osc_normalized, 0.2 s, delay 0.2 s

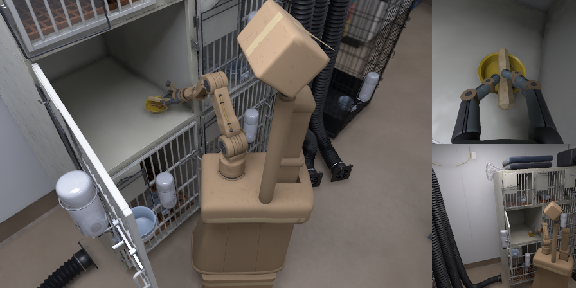R 358 -370 1009, 75 -43 -50, -37 -90 23, 8, tips 0 -13 122, 10 3 121, -10 16 123. Camera 146 831 1973, -2 -69 -73, -100 2 0

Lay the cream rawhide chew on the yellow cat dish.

[0.001, 0.005, -0.083, 0.000, 0.000, 0.000, 1.00, 0.000, 0.000, 0.000, 0.000, 0.000, 0.000, 0.000, 0.000, 0.000]
